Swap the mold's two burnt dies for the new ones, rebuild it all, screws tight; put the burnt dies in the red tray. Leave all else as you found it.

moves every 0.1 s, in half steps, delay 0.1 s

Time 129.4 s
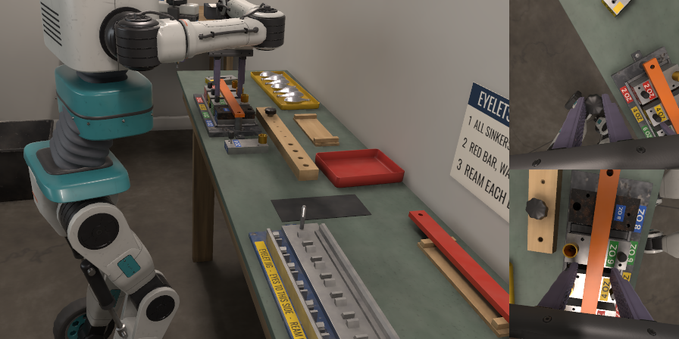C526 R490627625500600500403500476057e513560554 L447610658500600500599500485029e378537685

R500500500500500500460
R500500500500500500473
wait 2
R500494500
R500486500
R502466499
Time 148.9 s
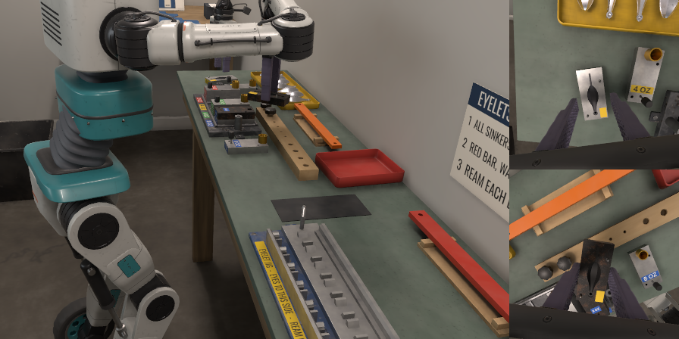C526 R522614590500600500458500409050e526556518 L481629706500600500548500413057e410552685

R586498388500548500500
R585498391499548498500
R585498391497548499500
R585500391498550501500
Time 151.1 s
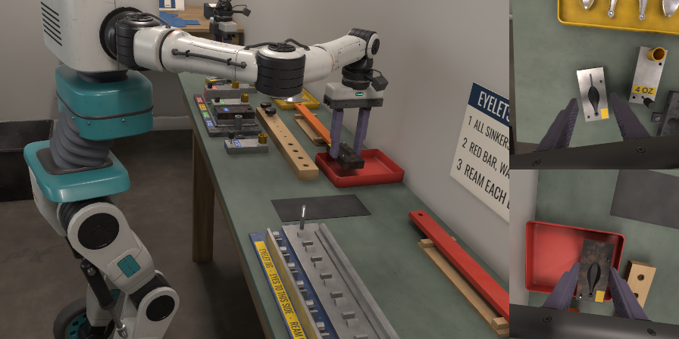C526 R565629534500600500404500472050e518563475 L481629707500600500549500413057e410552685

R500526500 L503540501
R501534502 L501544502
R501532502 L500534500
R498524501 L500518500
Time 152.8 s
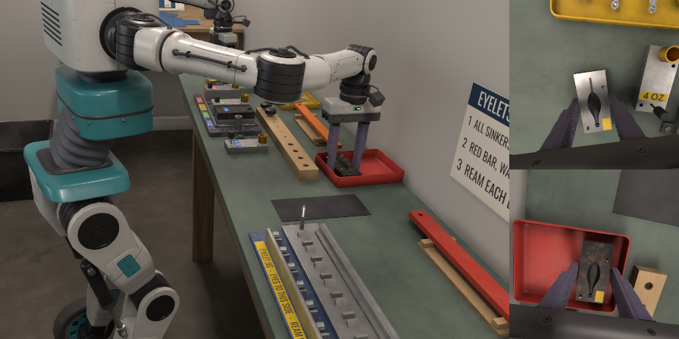C526 R565636534500600500404500472057e518566475 L481638707500600499548500413050e411556685

R485424515 L500424500500504500500
R469428530500494500500 L500418500500510500500
R451444553500468500500 L500436500500530500500
R432462572501442502500 L500462500500546500500
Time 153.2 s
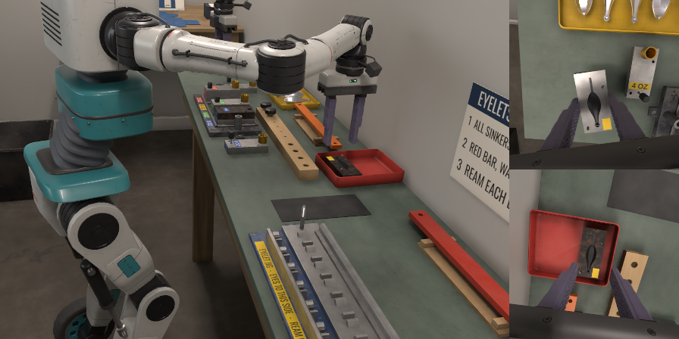C526 R560621539501600500406501467057e519561476 L481622707500600500542500409050e410549685

R419482586499432503500e516488539 L500482500500534500500
R410494596498434501500e521488556
R407500599500436500500
R406500598501436502500
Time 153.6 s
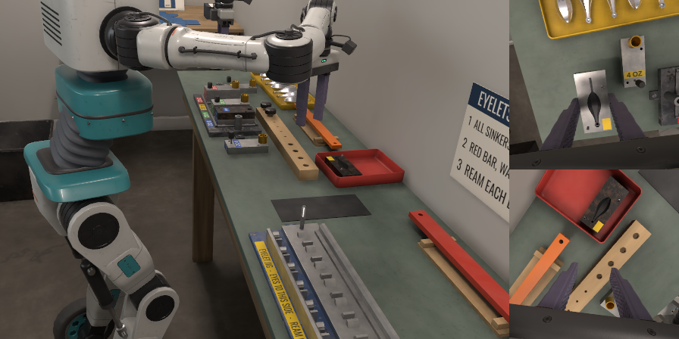C526 R542617559501600499434500425057e522559485 L481619707500600500524500403050e409548684

R406500598501436502500
R406500598500436500500
R406502598501432502500 L500498500
R408502597501430502500e499492602
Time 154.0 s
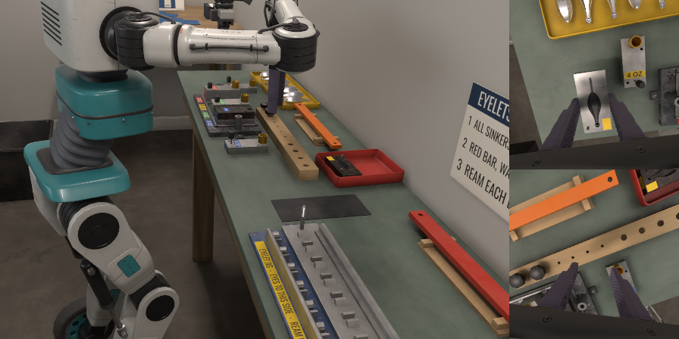C526 R521617581501600499479499402057e526559504 L481619707500600500524500403050e409548684

R419504586503438501500
R434508571503448501500
R452518550503470501500
R468524533
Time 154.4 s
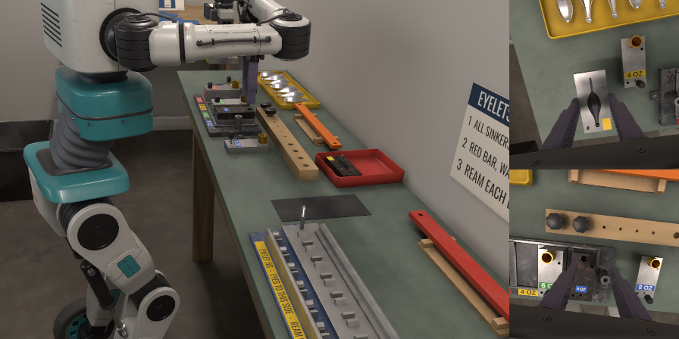C526 R504619599500600500523500403057e525558525 L481619707500600500524500403050e409548684

R485516517500500500500
hold
hold
hold
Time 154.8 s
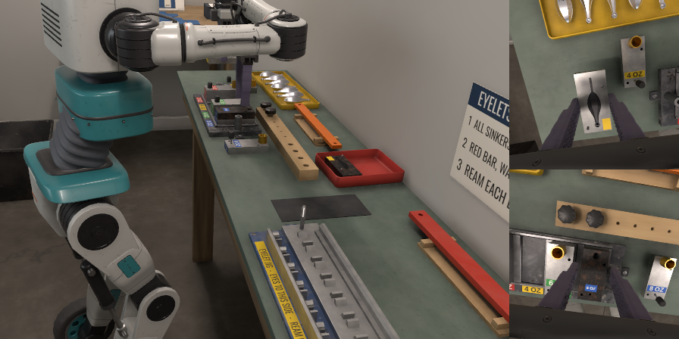C526 R501622602500600499524499403057e524560531 L481619707500600500524500403050e409548684

R499500498
R500504500
R500522500
R499542498
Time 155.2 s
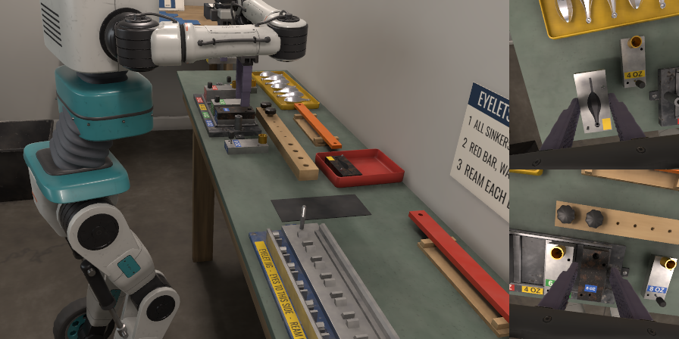C526 R501622602500600500524500403057e524560530 L481619707500600500524500403050e409548684

R499544498
R500534500
R500520500
hold
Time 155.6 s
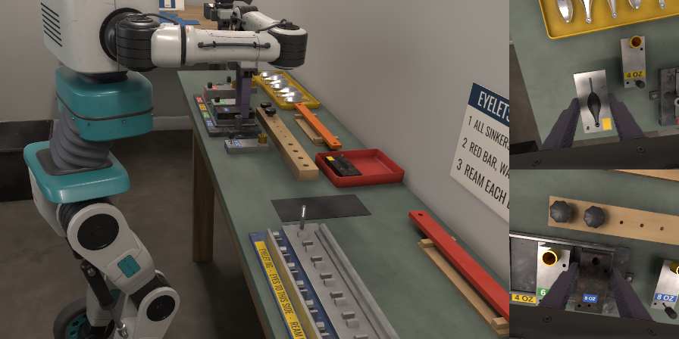C526 R501631602500600500524500403057e524564530 L481619707500600500524500403050e409548684

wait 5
R499500498
hold
hold
hold
R500500500500500500460
R500500500500500500460
R500500500500500500460
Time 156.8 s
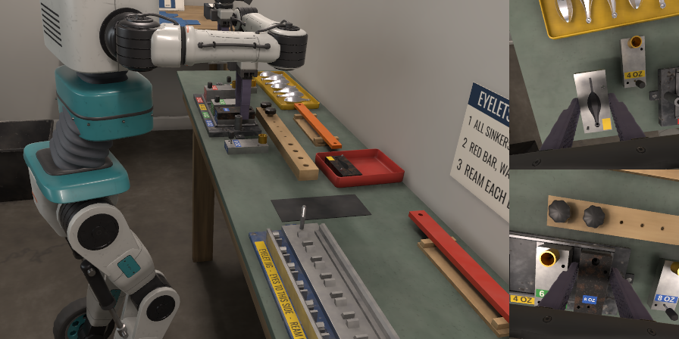C526 R501631601500600500524500403057e524565530 L481619707500600500524500403050e409548684

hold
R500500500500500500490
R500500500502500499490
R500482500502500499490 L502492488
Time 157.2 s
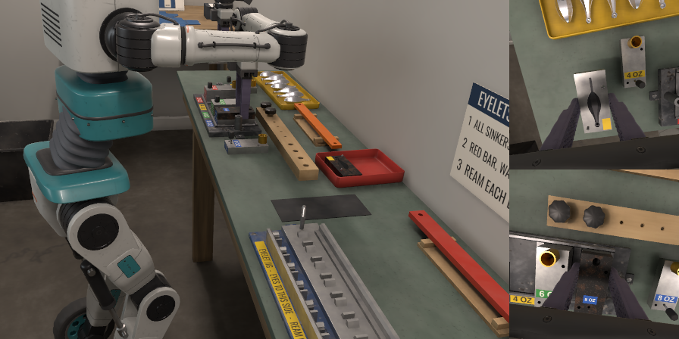C526 R501631602500600500524500403050e524565530 L481619707500600500524500403050e409548684

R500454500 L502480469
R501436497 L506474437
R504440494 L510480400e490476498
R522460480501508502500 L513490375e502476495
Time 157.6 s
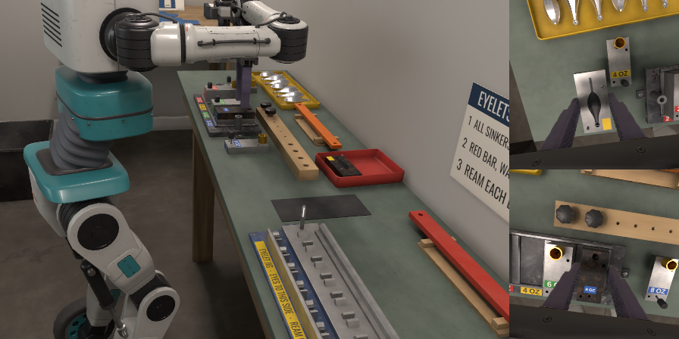C526 R501621601501600501524500403050e524561530 L482615696500600500524500403050e408546684

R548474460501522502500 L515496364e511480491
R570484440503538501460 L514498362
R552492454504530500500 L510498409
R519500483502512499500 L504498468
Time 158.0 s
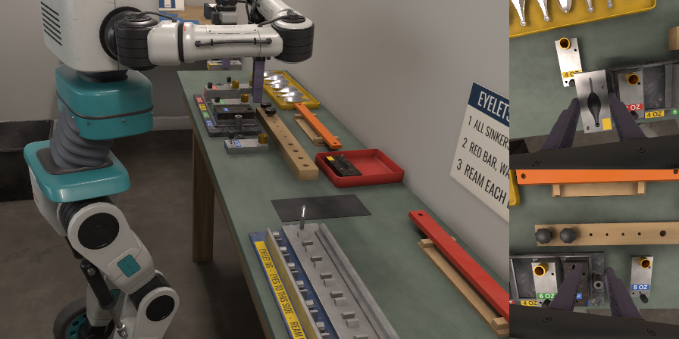C526 R513616592500600502504502400040e526558519 L485615668500600500524500403050e411541682

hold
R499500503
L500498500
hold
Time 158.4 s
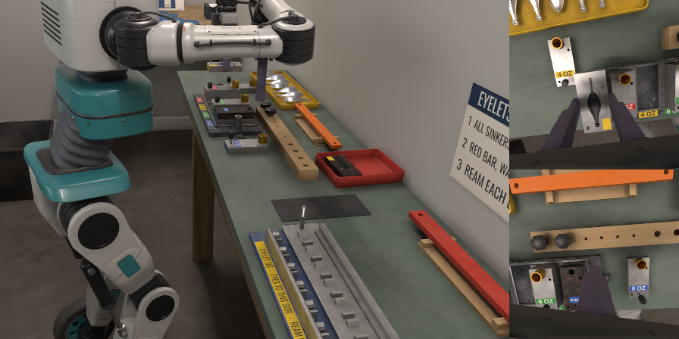C526 R514616591500600502502502400000e526558516 L485615667500600499524500403050e412541682

hold
R497500503500498500540
R484502513500490500540
R466506527498482501540
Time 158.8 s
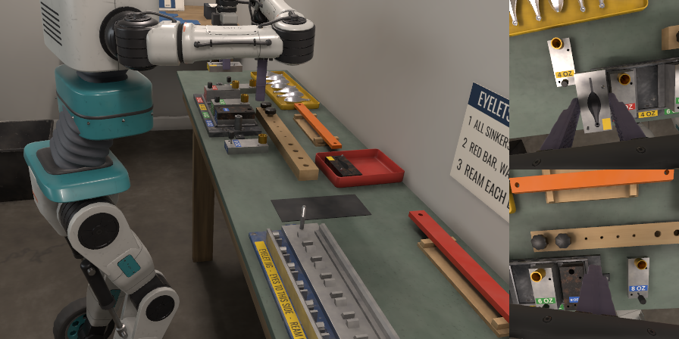C526 R513616592500600502504502400000e526558516 L485615666500600500524500403050e412541682

R452512540496474500540
R449518543496470500540
R462522533498480501500
R477522518
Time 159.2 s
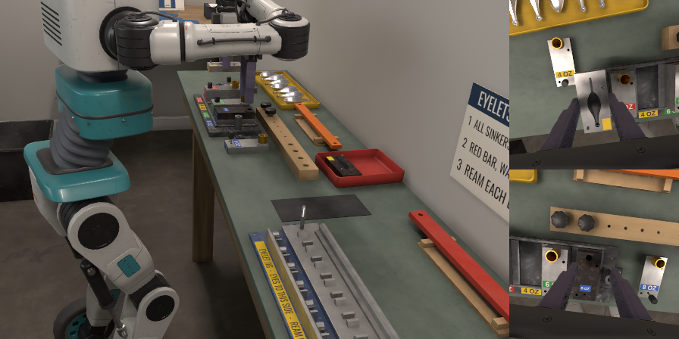C526 R503619600500600500523500403057e525558527 L485615667500600500524500403050e412541682

R492514508
hold
R500500500
hold
R500504500
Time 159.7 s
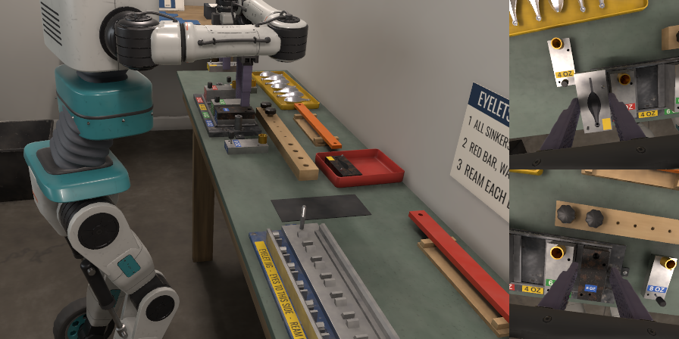C526 R501622602500600500524500403057e524560530 L485615666500600500524500403050e412541682

R500522500
R499540498
R499542498
R500536500
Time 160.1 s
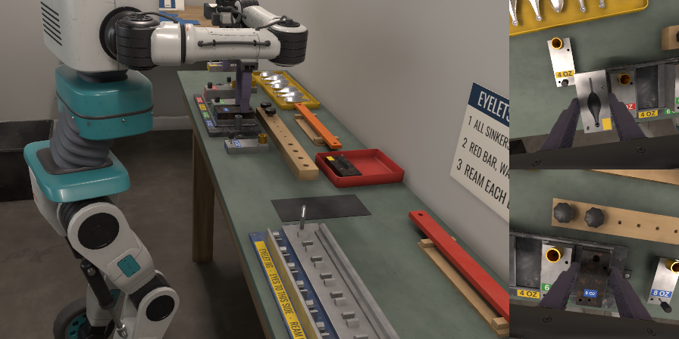C526 R501628602500600500524500403057e524563530 L485615667500600500524500403050e412541682

R500520500
hold
hold
R500500500502500499460
R500500500500500500460
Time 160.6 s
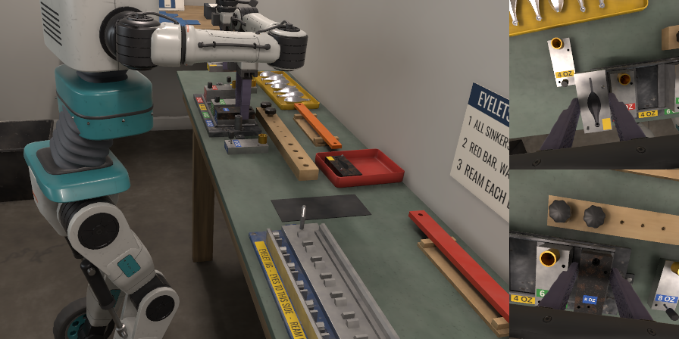C526 R501631602500600500524500403057e524565530 L485615666500600500524500403050e412541682

R500500500500500500460
hold
R500498500500500500490
R500498500499500498490
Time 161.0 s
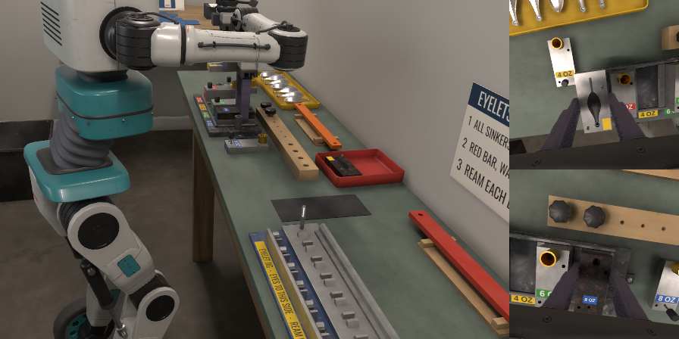C526 R501631602500600500524500403050e524565530 L485615667500600500524500403050e412541682

R498494501499500498490
R498468501
R500440500 L501498493
R503438497 L504498462
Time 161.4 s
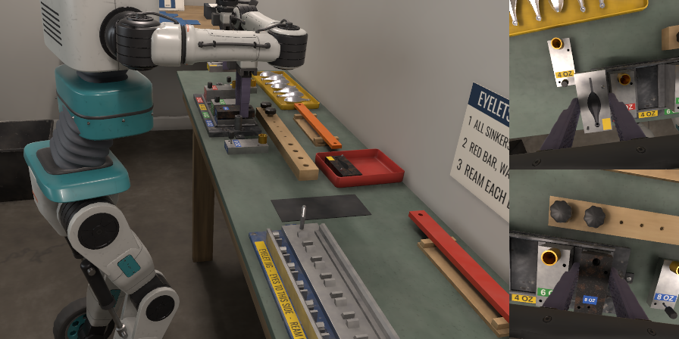C526 R501629602501600500524500403050e524563530 L485615667500600500524500403050e412541682

R511448489501504502500 L506498426
R535464470503516501500 L510498394
R561476449503530501500 L513502375
R582486431504544500500 L512510389
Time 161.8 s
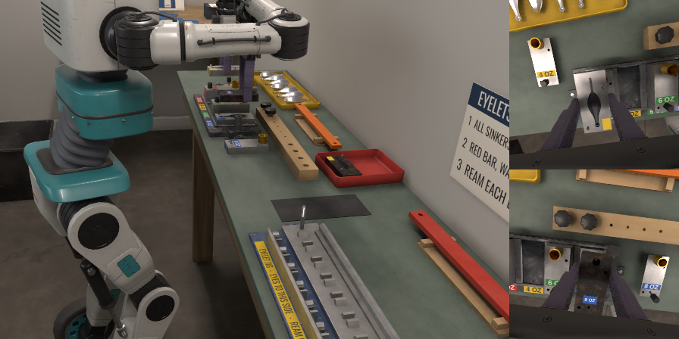C526 R505617599501600501518501402050e525558526 L486615652500600500524500403050e417540679

R593494422506556500500 L508520421
R598498418506558500500 L503534460e523508488
R600498417504556498500 L500540489e511508495
R600498417504554498500 L500524500e503508501
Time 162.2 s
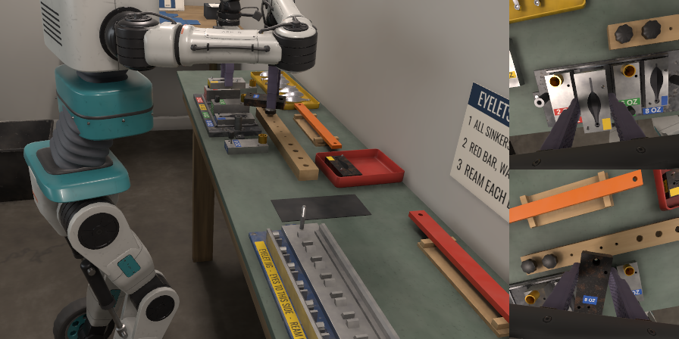C526 R525616582501600505479505402050e526559504 L488620633500600500524500403050e426540674

R600498417503554497500 L500506500
R600498417505554496500
R600498417505554496500e482498442
R602498416503552497500e484496457
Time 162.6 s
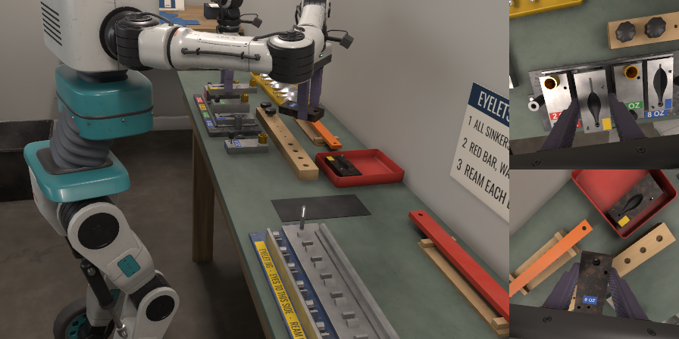C526 R547616563506600507441509420050e523560487 L488623633500600499524500403050e427541674

R602500416502554495500e485496465
R595504421503564492500
R585510430502568490500
R569526441500544494500
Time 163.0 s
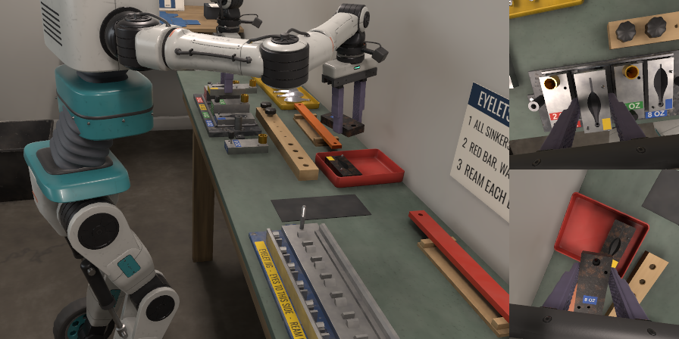C526 R570616545512599506412513454050e520560479 L488623633500600500524500403050e427541674

R552542454
R534552473500502500500
R516550487
R506528498
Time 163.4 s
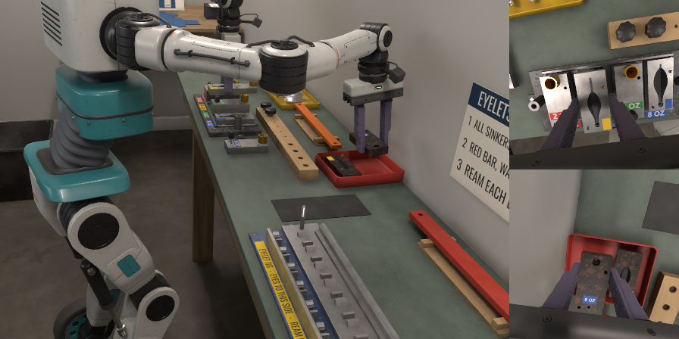C526 R582625534515599503405515472050e520563478 L488623633500600500524500403050e427541674

R500506500
hold
R498498501
hold
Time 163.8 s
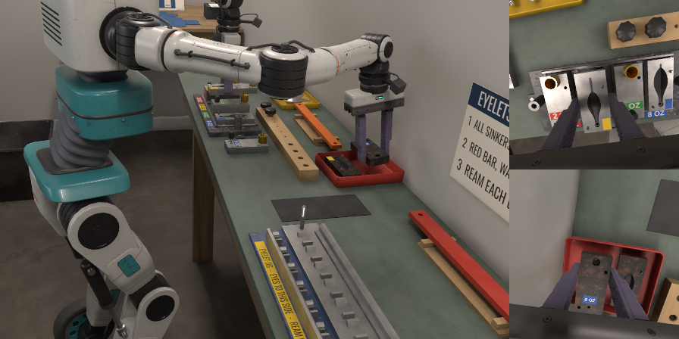C526 R583629534515599503405515472050e520564478 L488623633500600500524500403050e427541674

hold
hold
R498498501502500499500
hold
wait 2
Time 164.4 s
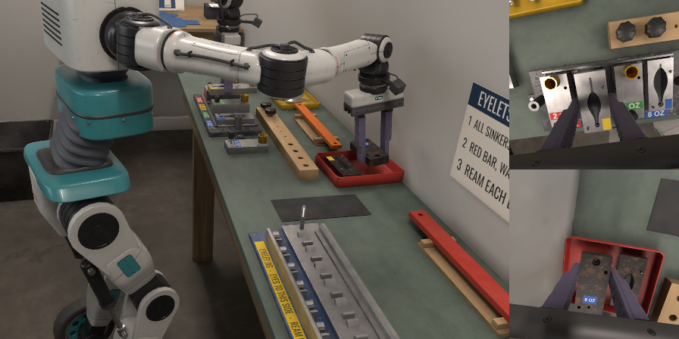C526 R583629534515599504405516472050e519564478 L488623633500600500524500403050e427541674

R499510498 L500520500500502500500
R500524496498498501500 L500540500
R500534496 L498544501
R499536498 L500538500
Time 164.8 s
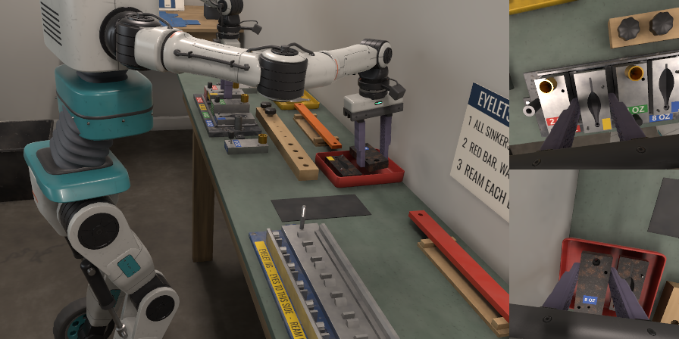C526 R583633533515599503405515471050e519565478 L488629633500600500523500403050e427543674

R499528498 L497530499
R500516500 L500518500
L500508500
R500502500
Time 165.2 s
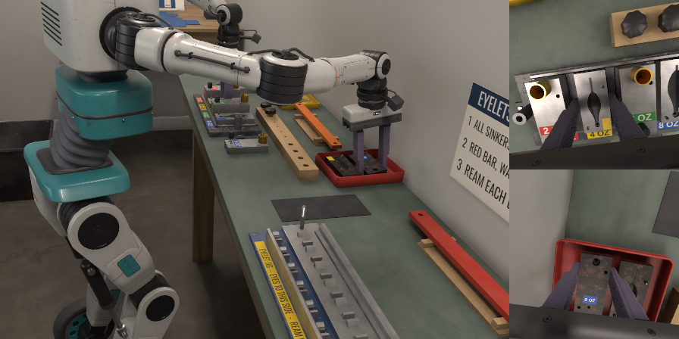C526 R583638533515599503405515471050e519567478 L488635633500600500523500403050e429547674

R500502500499500498500
hold
hold
R500498500500500500500 L500498500
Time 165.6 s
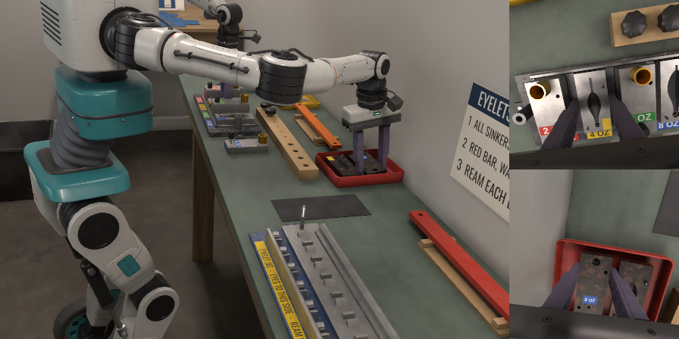C526 R583638533515599504405516472050e519567478 L488635633500600500523500403050e429547674

hold
hold
hold
R500500500500500500510 L500500500500500500510
R500500500500500500507 L500500500500500500507
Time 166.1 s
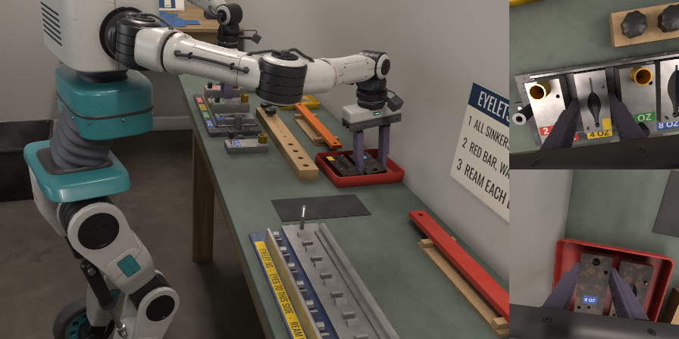C526 R583638533515599504405516472050e519567477 L488635633500600500523500403050e429547674

hold
hold
R498500501 L500498500
R500476500 L500478500
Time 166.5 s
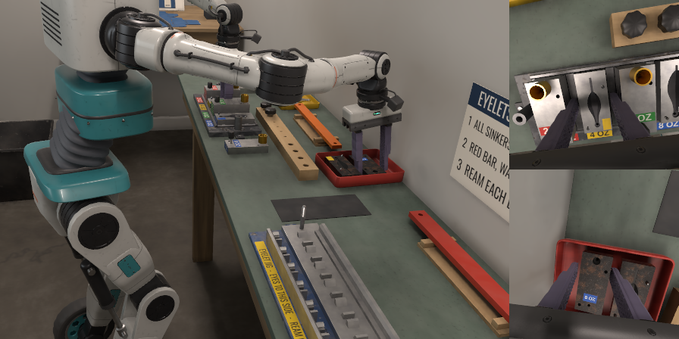C526 R583638533515599504405516472057e519567478 L488635633500600500523500403057e429547674

R498448501 L498450501
R483434505 L499440507
R465436515498498501500 L503444518
R440452527497472503500 L510452546
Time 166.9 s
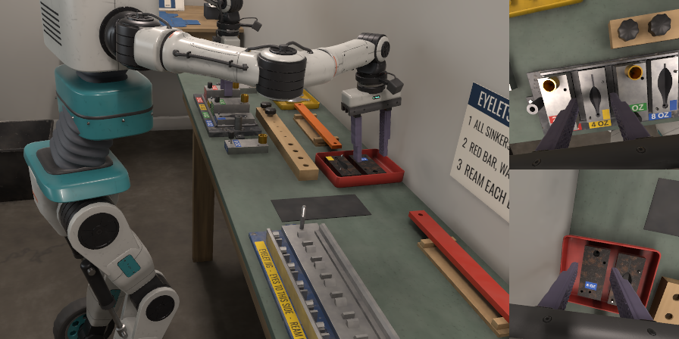C526 R580627534515599504406516471057e519564477 L488624634500600500523500403057e427543674

R414470538498438505500 L515464578
R394484547497422508500 L519478603
R379494553495420509500 L523490618
R371500554492420508500 L524500624
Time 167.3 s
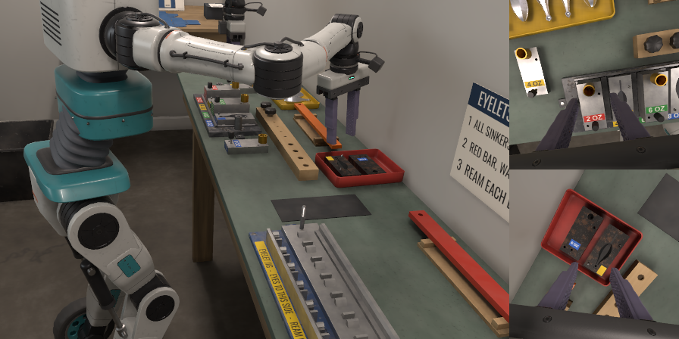C526 R560621543510599507428512432057e517562473 L492617653500600499523499403057e422542677

R371502554492420508500e509494516 L524504624e497510503
R371502554492418508500 L523512612e510514498
R373502553492416506500 L520522594
R389506546493420503500 L514532566
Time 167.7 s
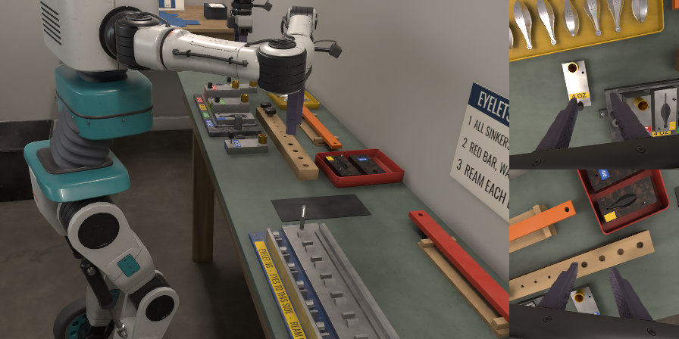C526 R531621555502600504481504402057e519561477 L497619679499600499523499403057e422545678

R408508539493430503500 L509536537
R429514527495456504500 L504526516
R448520522499484503500
R470514512
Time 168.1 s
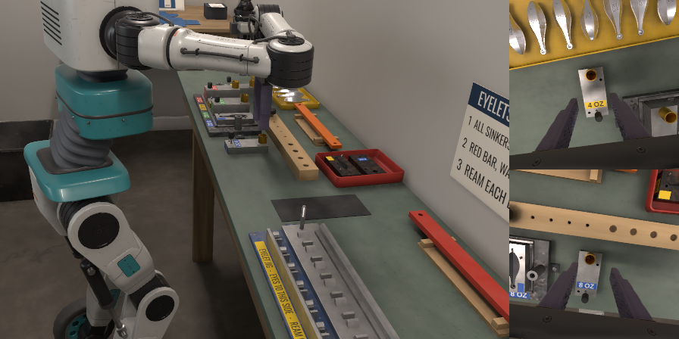C526 R513623562500600500524500403057e523562488 L499625686500600499523499403057e425550678

hold
R500502500
hold
hold
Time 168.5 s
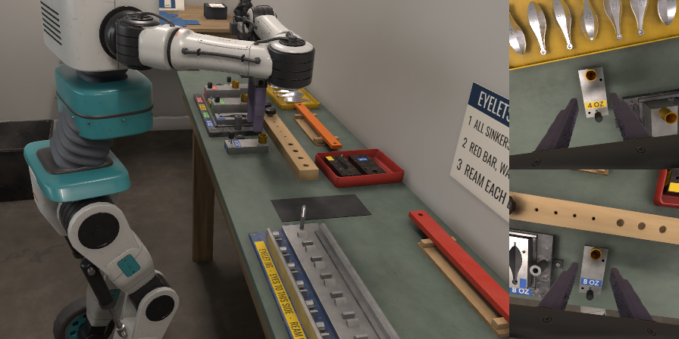C526 R510625563500600500524500403057e524563490 L499625686500600500523500403057e425550678

hold
R501520502 L500522500
R501540502 L500544500500502500500
R501552502 L500554500
R500556500 L502554499
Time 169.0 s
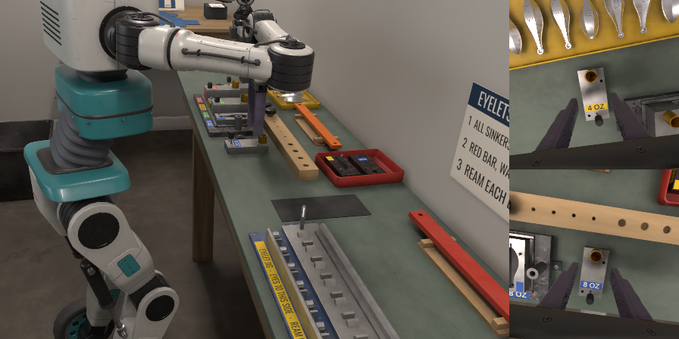C526 R510629564500600500524500403057e524565490 L499630686500600500522500403057e425552678

R501546497 L500546500
R502532499 L500532500
R500516500 L500516500
R498506501
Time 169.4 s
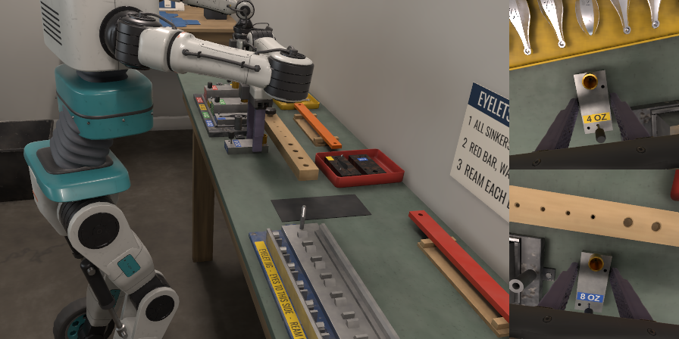C526 R511639563500600500524500403057e523569489 L499639686500600500522500402057e426557678

hold
hold
R500500500500500500460 L500500500502500499460
R500500500500500500460 L500500500500500500460
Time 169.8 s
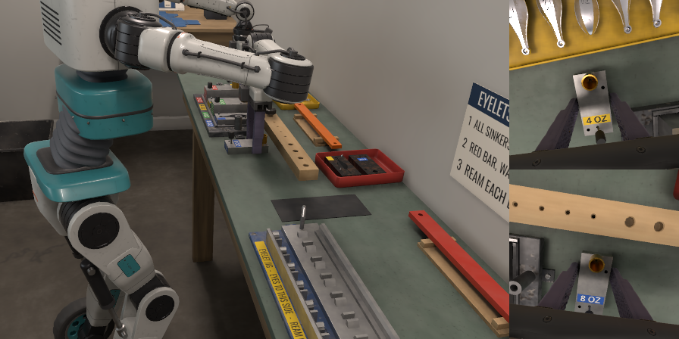C526 R511640564500600500524500403057e523570489 L499640686500600500522500402057e426557678

R500500500500500500460 L500500500500500500460
hold
R500500500500500500460
R500500500500500500490 L500498500500500500490
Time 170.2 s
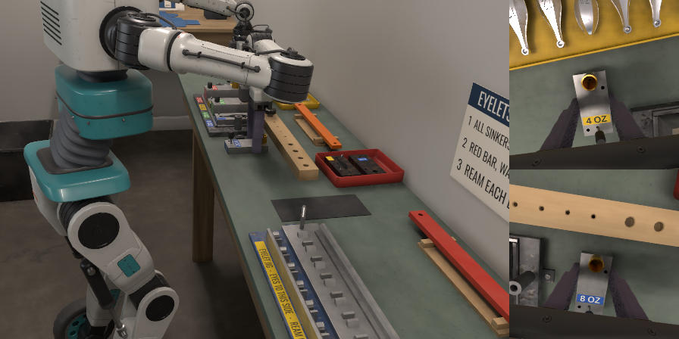C526 R511640564500600500524500403050e523570489 L499640686500600500522500402050e426557678

R500494500500500500490 L500494500500500500490
R500466500500500500490e502480499 L500470500500500500490
R500434500e503464501 L500440500
R498412505 L500418500
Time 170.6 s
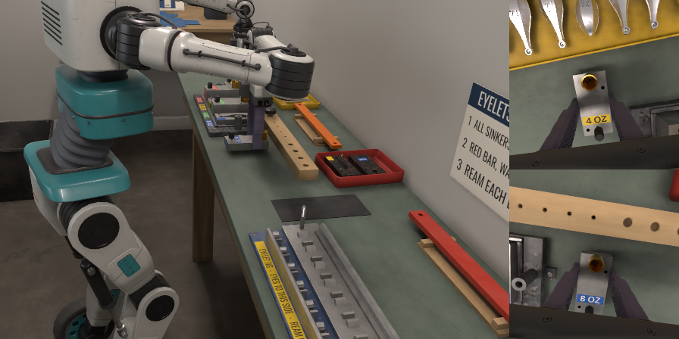C526 R511635564500600500524500403050e523568489 L499636686500600500522500402050e425556678

R495402515 L500410500
R491414536 L500420500500498500500
R485436563 L500440500
R478460594 L500468500
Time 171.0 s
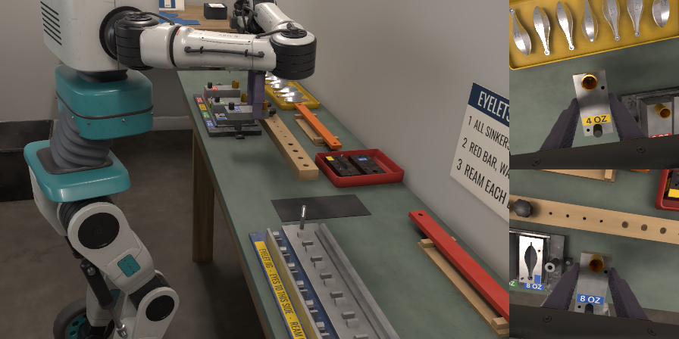C526 R509616569500600500524500403050e525560494 L499619686500600500523500403050e424548678

R472480616
R469496619e493486624
R472508609e486490606
R481520573
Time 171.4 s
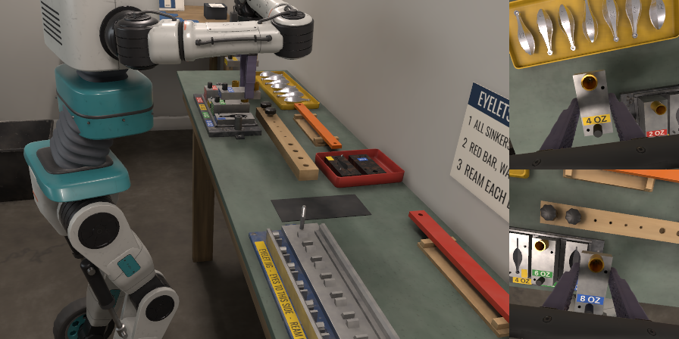C526 R503613594500600499524499403050e526556520 L499616686500600500523500403050e424547677

R491532536
R499548513
R499556503
R498534501 L500498500
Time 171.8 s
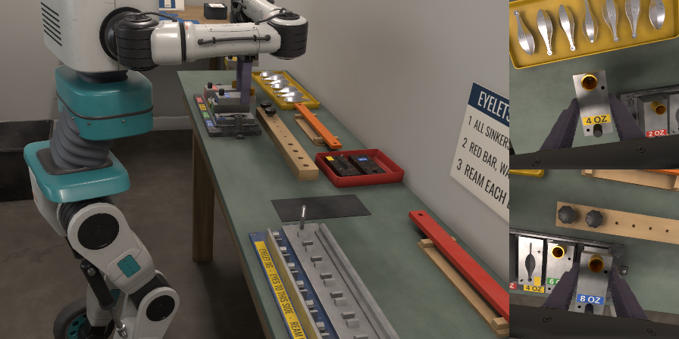C526 R501622602500600500524500403050e524559530 L499616686500600500523500403050e424547677

R499510498
hold
hold
hold
hold
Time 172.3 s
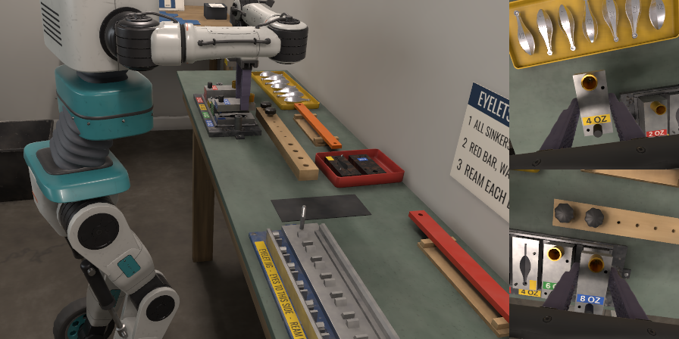C526 R501625602500600500524500403050e524561530 L499616686500600500523500403050e424547677

R500506500
R501516502501502502500
R501520502
R500518500
R499516498
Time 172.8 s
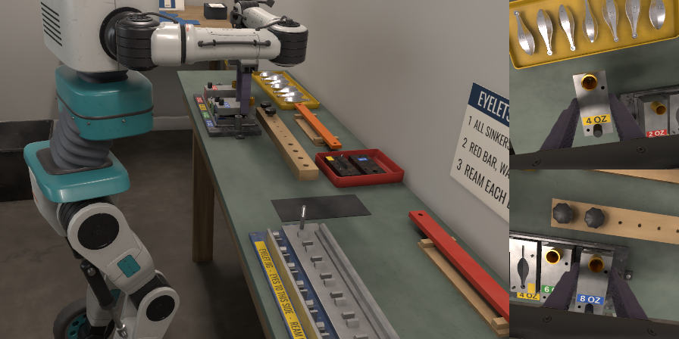C526 R501628602499600500523500403050e524563530 L499616686500600500523500403050e424547677

R499516498
hold
R500502500
hold
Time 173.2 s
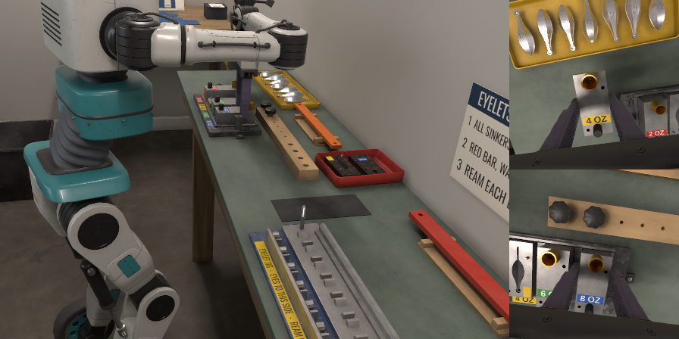C526 R501631602499600500523500403050e524564530 L499616686500600500523500403050e424547677

hold
R500498500
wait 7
R500500500500500500510
R500500500500500500507
hold
